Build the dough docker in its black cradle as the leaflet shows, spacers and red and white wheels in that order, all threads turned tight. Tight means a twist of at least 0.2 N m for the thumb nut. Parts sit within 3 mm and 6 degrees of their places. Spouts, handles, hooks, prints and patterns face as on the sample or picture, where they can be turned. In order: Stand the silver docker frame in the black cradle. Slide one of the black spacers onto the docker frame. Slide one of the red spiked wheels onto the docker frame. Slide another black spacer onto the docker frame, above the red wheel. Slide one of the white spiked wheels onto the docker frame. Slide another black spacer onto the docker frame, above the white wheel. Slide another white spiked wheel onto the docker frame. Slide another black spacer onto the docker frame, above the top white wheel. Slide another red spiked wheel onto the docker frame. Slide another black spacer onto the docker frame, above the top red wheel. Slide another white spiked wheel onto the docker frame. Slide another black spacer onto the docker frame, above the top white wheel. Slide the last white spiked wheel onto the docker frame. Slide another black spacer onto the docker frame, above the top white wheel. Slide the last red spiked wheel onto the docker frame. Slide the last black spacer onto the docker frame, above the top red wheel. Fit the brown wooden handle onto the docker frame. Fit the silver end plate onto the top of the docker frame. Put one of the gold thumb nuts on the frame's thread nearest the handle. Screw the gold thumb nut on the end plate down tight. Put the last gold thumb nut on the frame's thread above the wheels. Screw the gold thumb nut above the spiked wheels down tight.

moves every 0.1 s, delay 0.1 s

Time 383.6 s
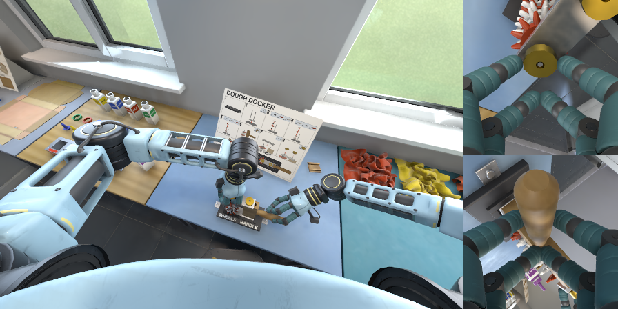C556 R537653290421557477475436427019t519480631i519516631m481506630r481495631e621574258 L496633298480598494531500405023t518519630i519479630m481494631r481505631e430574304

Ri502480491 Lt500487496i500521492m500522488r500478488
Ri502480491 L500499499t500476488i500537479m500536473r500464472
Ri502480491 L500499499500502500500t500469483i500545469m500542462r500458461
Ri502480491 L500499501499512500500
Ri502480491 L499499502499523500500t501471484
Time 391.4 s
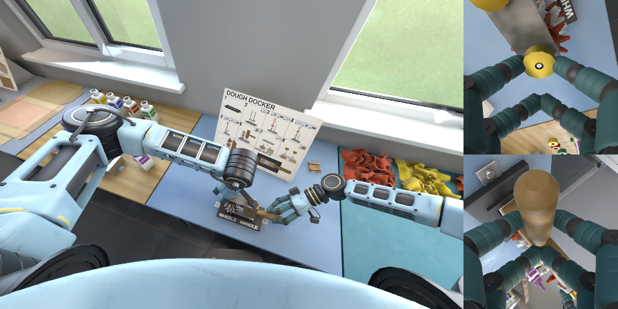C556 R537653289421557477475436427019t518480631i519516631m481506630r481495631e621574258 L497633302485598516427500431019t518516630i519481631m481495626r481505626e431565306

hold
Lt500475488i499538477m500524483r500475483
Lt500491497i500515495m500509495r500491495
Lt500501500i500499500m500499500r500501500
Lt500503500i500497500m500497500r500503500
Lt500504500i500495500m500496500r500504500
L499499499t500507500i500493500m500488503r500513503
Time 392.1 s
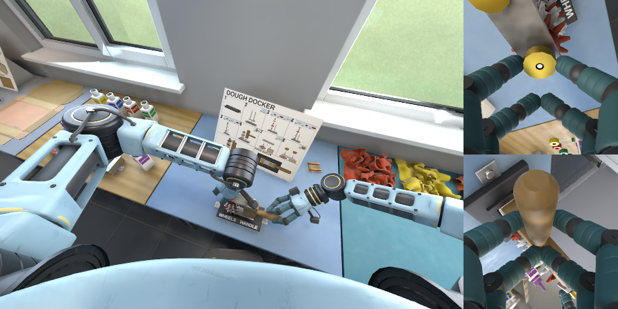C556 R537653289421557477475436428019t518480631i519516631m481506630r481495631e621574258 L497633302486598515427500432026t519520631i519478631m481492626r481508627e431565306

Lt500507500i500495500m500486504r500514503
Lt500503500i500499500m500487503r500513503
Lm500491502r500508502
Lr500505501
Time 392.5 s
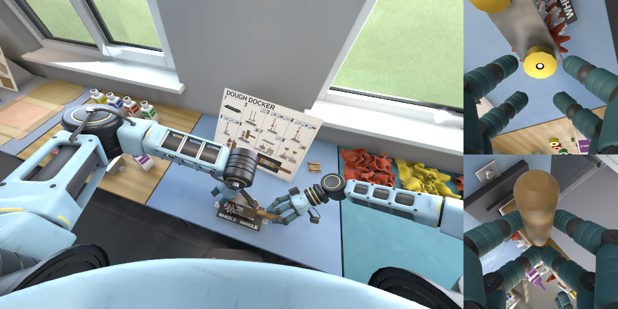C556 R537653289421557477475436428019t518480631i519516631m481506630r481495631e621574258 L497633302485598515427500432035t519526631i519474631m481478630r481522630e431565306

Lm500497501
hold
hold
L497500497500479500500
L495500495500458500500r500501500e501515497
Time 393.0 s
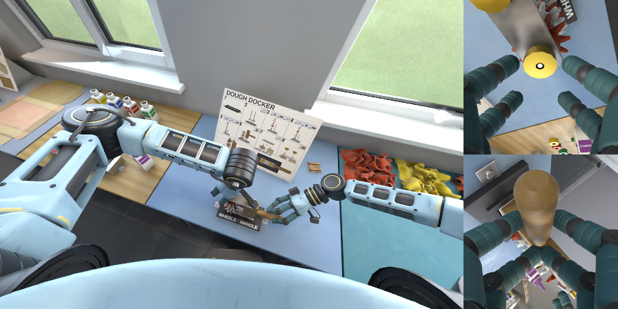C556 R537653289421557477475436428019t518480631i519516631m481506630r481495631e621574258 L497633302485598515431500427035t519525631i519474631m481475631r481524631e431566306

L495500493500444499500
L496500492500440500500
L497500491500439500500
L499500491500442500500t500496500i500505500m500505500r500496500
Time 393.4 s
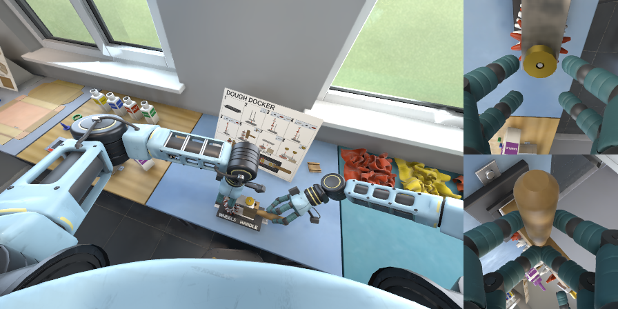C556 R537653289421557477475436428019t518480631i519516631m481506630r481495631e621574258 L496633300479598501495500400035t519525631i519474631m481475631r481525631e431572304

L499500493500459500500
L499499496500479500500t500496500i500505500m500505500r500496500
Lt500496500i500505500m500505500r500496500
Lt500496500i500500499r500496500
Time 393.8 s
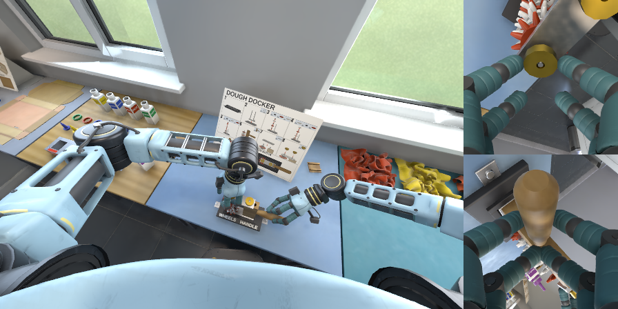C556 R537653289421557477475436428019t518480631i519516631m481506630r481495631e621574258 L496632298480598493530500405026t519521631i519479631m481481631r481521631e430574303

L499500499t500501500r500496500
L499500499500500500500t500498499i500507498m500504499r500497499
Lt500495498i500513497m500508497r500493498
Lt500491497i500516495m500511495r500490496
Li500514496m500509496
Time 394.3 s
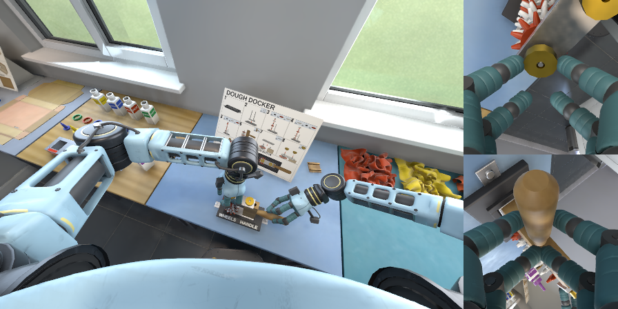C556 R537653289421557477475436428019t518480631i519516631m481506630r481495631e621574258 L496633298480598493531500405024t519520631i519480631m481487629r481515630e430574303

Lt500491498i500514496m500506498r500494498
hold
Lm500501500r500499500
hold
Lt500489496i500520493m500505498r500495498
Lt500479490i500534482m500519488r500481488
Lt500469482i500546468m500531476r500468476
Lt500469482i500546467m500530476r500469476
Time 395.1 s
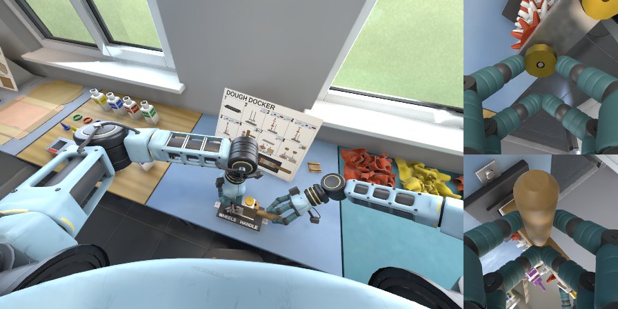C556 R537653289421557477475436428019t518480631i519516631m481506630r481495631e621574258 L496633298480598493531500405021t518518630i519481631m481496626r481506626e430574303

L499499499500502500500t500469482i500547465m500530475
L499499500500511500500t500470483r500469476
L499499502500521499500
L500499503500528499500
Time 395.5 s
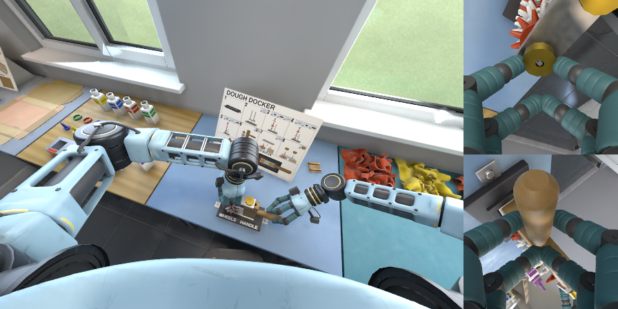C556 R537653289421557477475436428019t518480631i519516631m481506630r481495631e621574258 L496633298479598496520500402020t518517629i519481631m481496626r481506626e431574304

L499499503500529500500
L499499501500521500500t500473486i500544470m500527480r500472480
Lt500470483i500547465m500530475r500469476
hold
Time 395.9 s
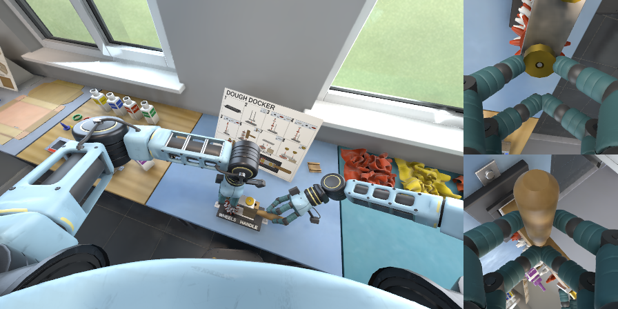C556 R537653289421557477475436428019t518480631i519516631m481506630r481495631e621574258 L495633300479598501494500400019t519517629i519481631m481496626r481506626e431572305

L499499499
hold
L499499499500501500500
L500499500500507500500
L500499501500513500500
L500499501499517499500
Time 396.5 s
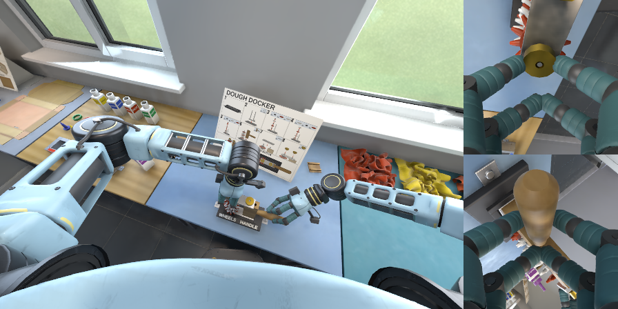C556 R537653289421557477475436428019t518480631i519516631m481506630r481495631e621574258 L495633300479598503489500401019t519517629i519481631m481496626r481506626e431571305

L500499501499518499500
L499499500500513500500
L499499499500507500500
hold
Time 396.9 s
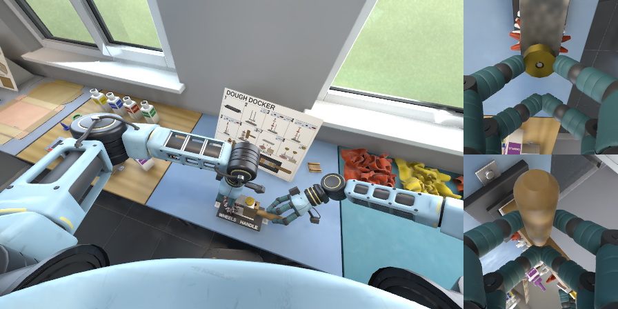C556 R537653289421557477475436428019t518480631i519516631m481506630r481495631e621574258 L496633300480598506472500404019t519517629i519481631m481496626r481506626e431570305

hold
hold
L500499500500507500500
Rt501512496i499481492 L500499501500514500500
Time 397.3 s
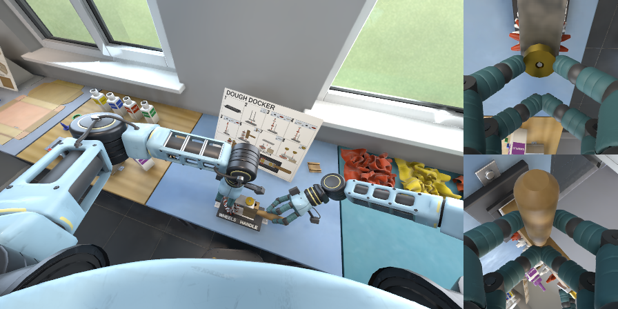C556 R537653289421557477475436428019t518480631i519516631m481506630r481495631e621574258 L496633301480598506469500405019t519517629i519481631m481496626r481506626e431570305

L501499501500519500500
Ri499481492 L501499501500519500500
L500499500500514500500
hold
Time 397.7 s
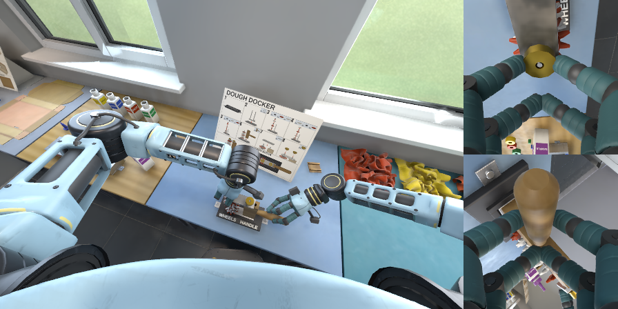C556 R537653289421557477475436428019t519480631i519516631m481506630r481495631e621574258 L496633301481598511451500413019t520517629i519481631m481496626r481506626e431568306

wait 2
Lt499477489i501539476m500524483r500475483
Lt500492497i500515494m500509495r500491495
Lt500501500i500499500m500499500r500501500
Lt500503500i500497500m500497500r500503500
Lt500505500i500496500m500495500r500504500
